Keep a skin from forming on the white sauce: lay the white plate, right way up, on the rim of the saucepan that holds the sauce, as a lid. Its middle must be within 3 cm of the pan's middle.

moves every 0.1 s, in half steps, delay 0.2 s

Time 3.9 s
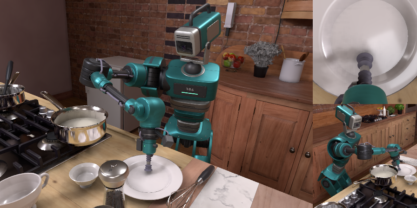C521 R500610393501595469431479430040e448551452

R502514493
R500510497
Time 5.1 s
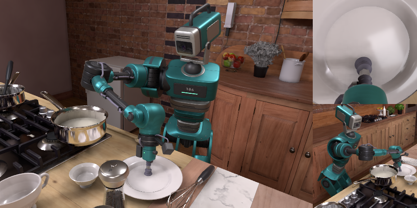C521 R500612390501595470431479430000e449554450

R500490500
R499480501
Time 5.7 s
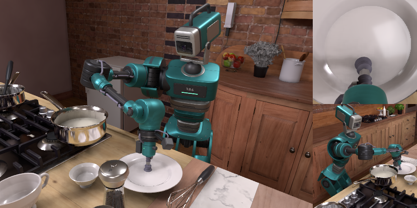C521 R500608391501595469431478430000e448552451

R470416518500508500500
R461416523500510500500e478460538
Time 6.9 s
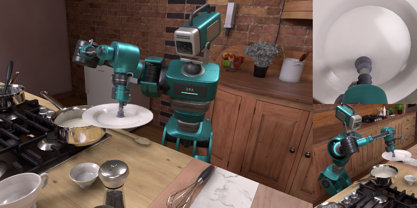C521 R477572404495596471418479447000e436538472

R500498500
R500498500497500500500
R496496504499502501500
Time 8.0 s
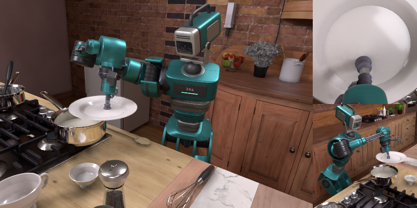C521 R464570415491597478410482460000e431540481

R434512552508520500500e480518555
R448524541506516500500
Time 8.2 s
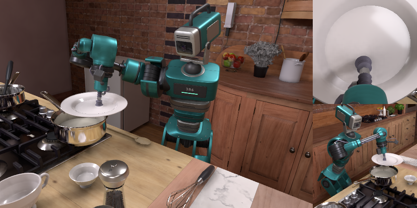C521 R456571422489598482406484469000e428543487

R464532529503510500500
R478532515501506501500
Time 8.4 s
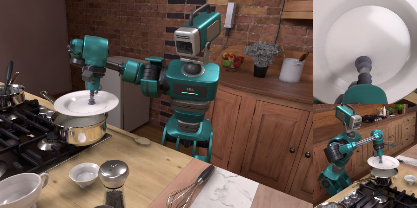C521 R449573427488598486404485475000e425545494

R490528507
R497522503
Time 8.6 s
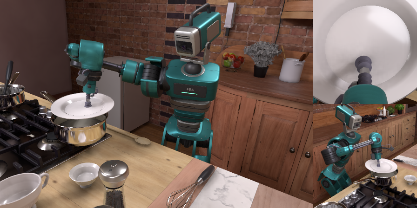C521 R445577430488598487403485478000e424548498

R500516503500500500500
R500512500
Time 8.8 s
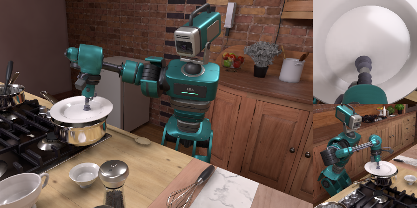C521 R445579430487598487403485479000e423549499

R500510500
hold
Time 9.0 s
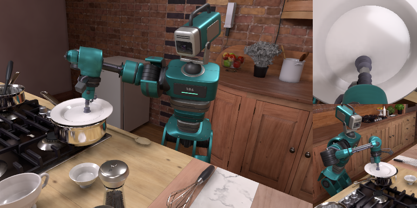C521 R444582431488599488403485479000e423550499

hold
hold
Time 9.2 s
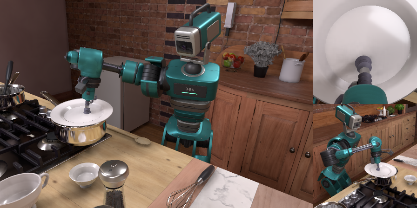C521 R445582431488598488403485479000e423550499

R500506500500500500530
hold
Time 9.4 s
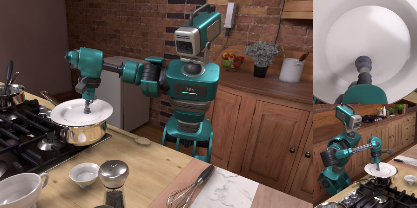C521 R445582431488598488403485479000e423551499

R499506501
hold
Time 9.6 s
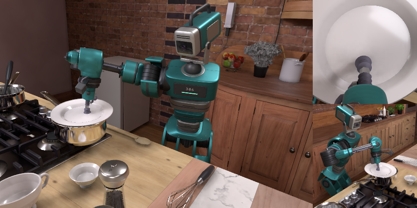C521 R445582430488598488403485479000e423551499

hold
hold
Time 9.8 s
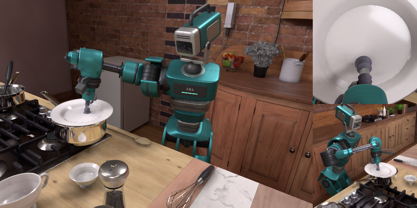C521 R445582431488598488403485479040e423551499

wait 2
R500502500
R500500500
R500494503
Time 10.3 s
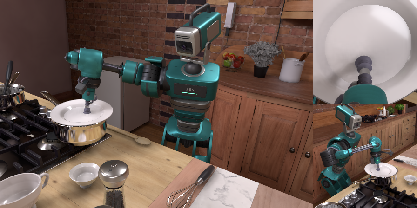C521 R445582431488598487403485479040e423551499

R503486506
R507474510499502501500
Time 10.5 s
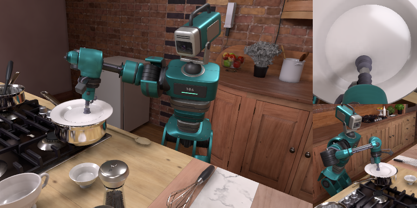C521 R445582431488598487403485479040e423551499

R511460514496504501500
R515448522490508501500
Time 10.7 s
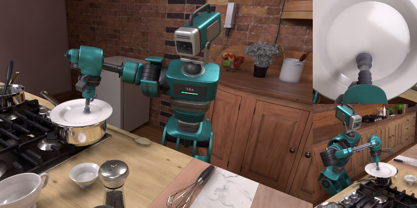C521 R445581431488598488403485479040e423550499

R516440526483512502500
R518440527477514505500
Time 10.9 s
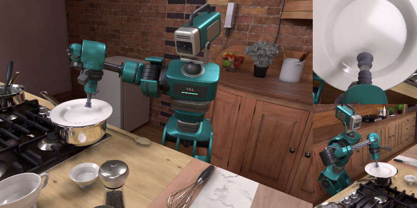C521 R446575433487598485403484482040e423549500

R518444527476516506500e500500514
R515450524477518505500e498504510
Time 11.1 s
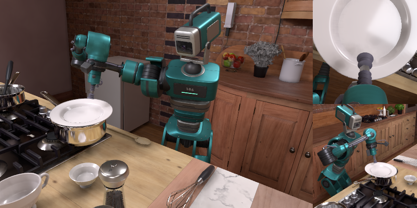C521 R448568436484596478403481488040e423549502

R514456523477516505500e500500508
R514460520477516505500e500498508
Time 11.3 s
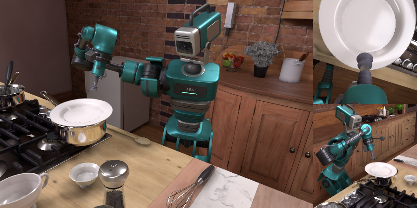C521 R450563439481594472403479494040e423549504

R512466519479516504500e500498506
R510472516482512504500
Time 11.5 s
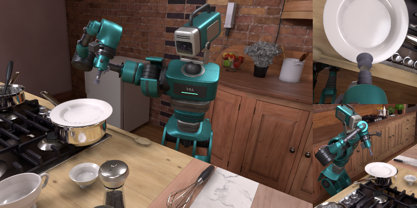C521 R452557442476590463403476504040e423549505

R508480512484510504500
R507486507489508503500
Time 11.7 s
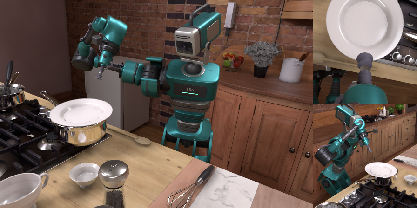C521 R453553444473586458404475512040e423549506

R504490504
R501496501499502501500
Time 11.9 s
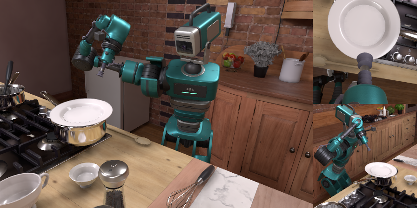C521 R454551445470583454405475517040e423548507

hold
R500500500
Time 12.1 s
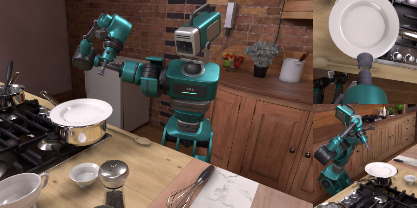C521 R454550445469583453405475518040e423548507

hold
hold
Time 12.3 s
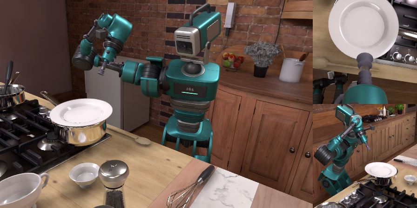C521 R454550445468583453405474519040e423548507

hold
hold
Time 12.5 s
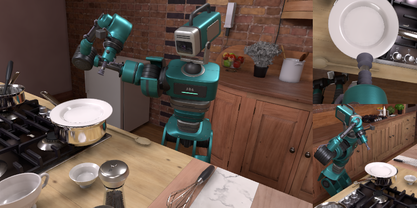C521 R454550445468583453405474519040e423548507

hold
hold
